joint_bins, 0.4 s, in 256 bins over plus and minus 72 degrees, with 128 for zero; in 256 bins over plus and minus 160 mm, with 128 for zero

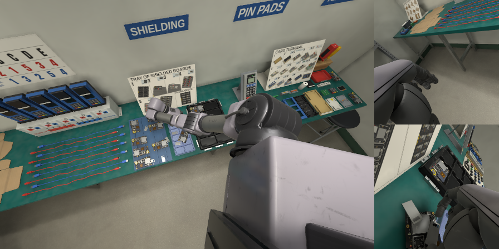R joints 23 15 44 0 -103 135, 362 -463 19, -9 20 -97, -87 -50 -2, 27, tips 15 17 109, 23 75 110, 5 44 74, -11 40 66, -27 37 59. L joints -43 43 134 9 -52 37, 299 360 194, 0 0 -100, -100 0 0, 96, tips 15 12 123, 26 -105 124, 5 -106 125, -16 -106 122, -40 -102 103. Torso joints 614. Base. Head -76 66. Camera 174 -58 900, 10 -40 -91, -97 -24 0

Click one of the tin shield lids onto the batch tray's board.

130 127 122 127 132 128 71 128 128 128 128 128 128 128 128 128 128 128 128 128 128 128 128 128 128 128 128 128 255 128 128 128 128 128 128 128 128 128 128 128 128 128 128 128 128 128 128 128 128 128
